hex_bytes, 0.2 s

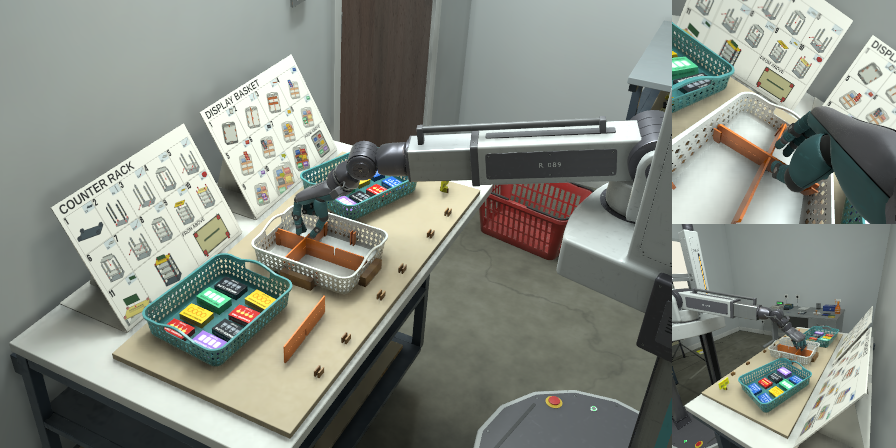R -55 1064 1538, -9 98 -15, -88 -1 47, 16, tips 15 33 122, 23 65 123, 6 62 123, -9 31 78, -18 32 70. Base. Camera 1139, 1 56 83, 100 -1 0

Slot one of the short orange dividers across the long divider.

81F80076A800800800D5E8008008008007E57FE800800800800800800800800800800800800
